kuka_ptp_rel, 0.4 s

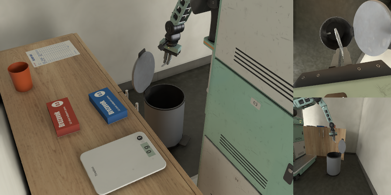R joints -8 59 4 96 3 15 64, 768 -4 592, 15 10 -98, 83 53 18, 9. Torso joints 521. Camera -548 799 1589, 69 -35 -63, -47 -88 -2

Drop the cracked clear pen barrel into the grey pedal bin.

PTP_REL {A1 0.06, A2 0.05, A3 0.02, A4 -0.16, A5 -0.04, A6 0.11, A7 -0.02}
GRIP(7.4)
SET_torso({t1 -37.4})
